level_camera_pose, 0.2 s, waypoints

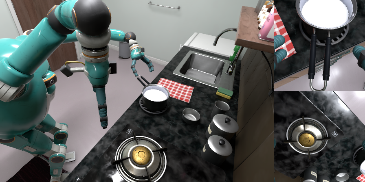R -83 319 332, 0 100 0, -27 0 96, 126, tips 0 -75 146, 12 74 147, -12 74 147. L 78 515 838, 41 67 -62, -84 1 -55, 100, tips 0 59 145, 12 -58 147, -12 -58 147. Camera 670, 4 63 78, 100 -7 0
R479580333500600500473500596126t500500500i500500500m500500500 L519629459541567438416501445100t500500500i500500500m500500500

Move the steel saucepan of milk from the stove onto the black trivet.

done
